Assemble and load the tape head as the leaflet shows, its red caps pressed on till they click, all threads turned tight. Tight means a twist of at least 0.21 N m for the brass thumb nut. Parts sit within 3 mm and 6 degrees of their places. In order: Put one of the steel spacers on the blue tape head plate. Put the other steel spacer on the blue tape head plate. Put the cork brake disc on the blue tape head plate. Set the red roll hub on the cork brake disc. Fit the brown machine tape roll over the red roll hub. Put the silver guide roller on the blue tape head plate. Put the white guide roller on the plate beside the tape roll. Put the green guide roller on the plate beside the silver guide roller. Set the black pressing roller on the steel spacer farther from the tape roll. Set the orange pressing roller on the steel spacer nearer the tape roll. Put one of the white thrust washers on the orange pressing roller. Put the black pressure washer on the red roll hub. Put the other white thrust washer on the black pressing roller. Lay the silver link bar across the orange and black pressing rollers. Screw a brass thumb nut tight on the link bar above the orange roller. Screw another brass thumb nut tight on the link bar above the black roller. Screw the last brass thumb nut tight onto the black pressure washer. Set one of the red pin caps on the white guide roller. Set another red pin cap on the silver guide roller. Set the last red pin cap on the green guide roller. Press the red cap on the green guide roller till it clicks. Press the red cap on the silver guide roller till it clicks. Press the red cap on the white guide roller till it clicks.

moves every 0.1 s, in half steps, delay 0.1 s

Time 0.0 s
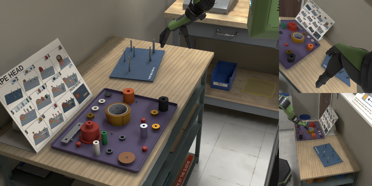C532 R538673615500600500401500515096t515488623i521606624m504606625r487607622e596571650

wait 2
Ri501500500r500489501
Ri502500500m501500500r500458494
Ri502500500m502500500r502437467
Rm502500500r503450448
Rr502479458
Rr501497480
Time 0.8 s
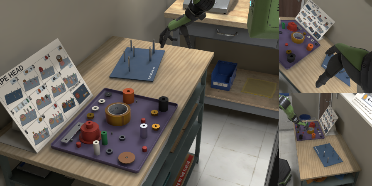C532 R538673615500600500401500515096t515488623i523605624m506606625r490540580e596571650

Rr500499493
Rt500501500i500498501m500499500r500500495
R497498503501500502500t500509501i500488501m500491500
R496496510503502503500t500511501i500486501m500488500
R491492521507504508500t500514501i501489500m500488500
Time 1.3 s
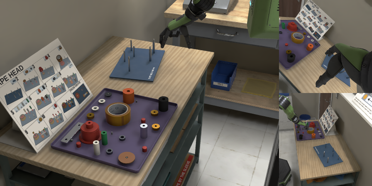C532 R537673616499600500401499515090t515493624i523597626m506601625r490540566e597571650

R486488529511506511500t500512500i501490500m500488500
R484484541514510514500t500513500i500489500m500488500
R482480552517514517500t500513500i500489500m500488500
R482480557518516519500t500512500i500489500m500488500
R485484555519516516500t500510500i500490500m500488500
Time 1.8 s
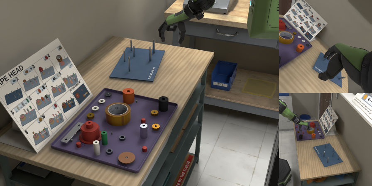C532 R533669627488598513404485523052t515514624i524580626m506581625r490540566e612582651

R490488551518518512500t500507500i500494500m500495500
R492494544516518509500t500502500i500497500m500496500
R492500535514518507500t500499500i500498500m500499500
R493504526510518504500t500503499i500496499m500496499r500500499
R493506520507516502500t500500499i500499500m500499500r500501500
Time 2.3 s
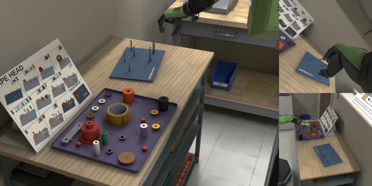C532 R530667640482594529411472536036t515520624i524571626m506572625r490540566e626606644

R491510510506514500500t500504499i500498499m500498499r500500499
R489514500503512497500t500500501i500502500m500501500r500500501
R486518491500512496500
R482520481498510494500m500501501
R478520472495506493500
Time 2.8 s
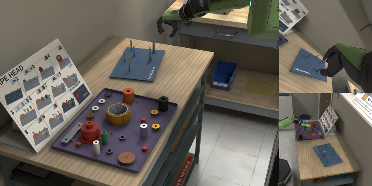C532 R528671641489593534415473546033t515522625i524571625m506571625r490540567e626632630

R474522463493504492500r500500499
R471520454490500491500
R466518442490496491500
R461514434488494492500
R454508423486490491500
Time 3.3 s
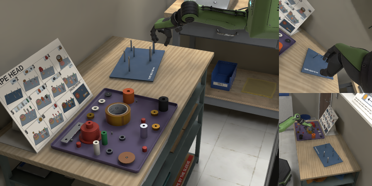C532 R520677628496596526414484548034t515522625i524571625m506571626r490540566e614651611

R449502415486486491500
R447496409484482493500
R447490405484480493500
R449484404485478495500
R451476403486476497500
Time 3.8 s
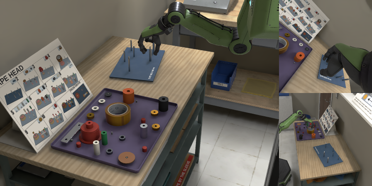C532 R507676605501599512407496536034t515522625i524571625m506571626r490540566e594661588

R454472406488476498500
R458468411488476498500
R465470422491478499500
R472472434492482501500
R482478454494486500500
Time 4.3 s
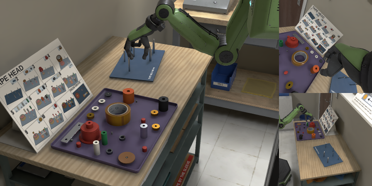C532 R496668582501600503401500515034t515522625i524571625m506571626r490540566e579660570

R489486472496492501500
R494494485498496501500
R496496491498496501500
R496496491
R497496493
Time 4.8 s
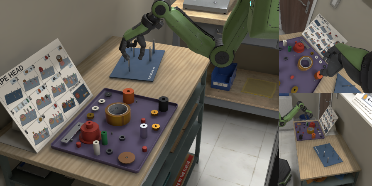C532 R493665575500600500400500508034t515522625i524571625m506571626r490540566e576659567

R498498494
hold
R500500500
hold
hold
B500500505
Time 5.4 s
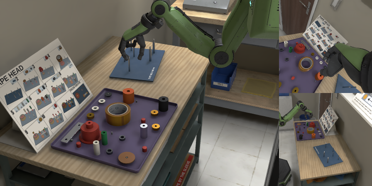C532 R493665575500600500400500508034t515522625i524571625m506571626r490540566e576659566

B500500518
R499500498500498500500 B500500536
B500500552
R499500496 B500500562
B500500567
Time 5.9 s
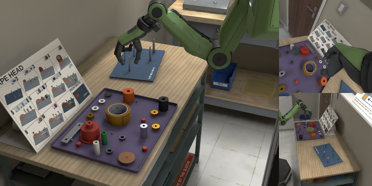C532 R487665559500600500400500496034t515522625i524571625m506571626r490540566e570659560

B500500566
B500500560
B500500548
B500500533
R501500502500500500500 B500500516
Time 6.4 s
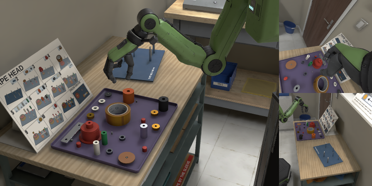C532 R482665530500600500403500474034t515522625i524571625m506571626r490540566e563659549

hold
hold
hold
R500500500
hold
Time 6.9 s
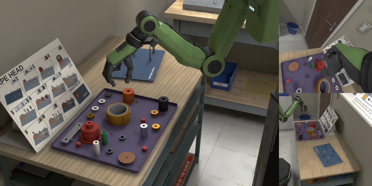C532 R482665528500600500404500473034t515522625i524571625m506571626r490540566e563659549

hold
hold
hold
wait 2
R500504500
R500514500e498516501
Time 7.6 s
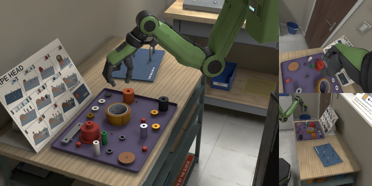C532 R482665529500600500404500473034t515522625i524571625m506571626r490540566e563659549

R500528500e498530501
R500538500e498540501
R500544500e501542502
R500554500e505546502
R500552500e505544502
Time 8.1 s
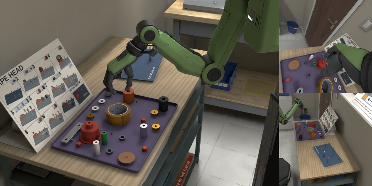C532 R482676529500600500404500473034t515522625i524571625m506571626r490540566e563669549

R500544500e503542501
R500536500e498540501
R500538500e498542501
R500540500e498542501
R500544500e500542500
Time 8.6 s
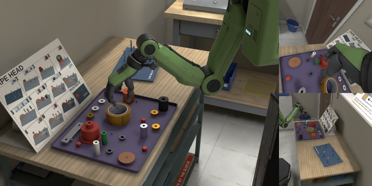C532 R482688529500600500404500473034t515522625i524571625m506571626r490540566e564680549

R500544500e500542500
R500544500e500542500
R500542500e500542500
R500540500e498542501
R500538500e498542501
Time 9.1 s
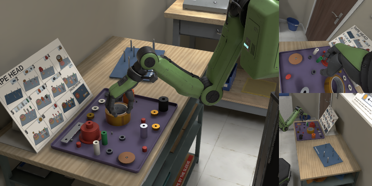C532 R482700529500600500404500473034t515522625i524571625m506571626r490540566e564692549

R500540500e498542501
R500542500e500542500
R500542500e500542500
R500542500e498542501
R500536500e496542500
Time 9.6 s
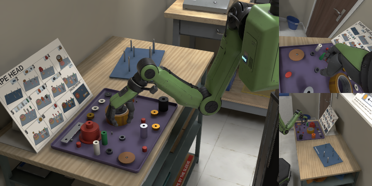C532 R482711529500600500404500473034t515522625i524571625m506571626r490540566e564703549

R500526500e493536498
R500514500e496522500
R500506500
hold
hold
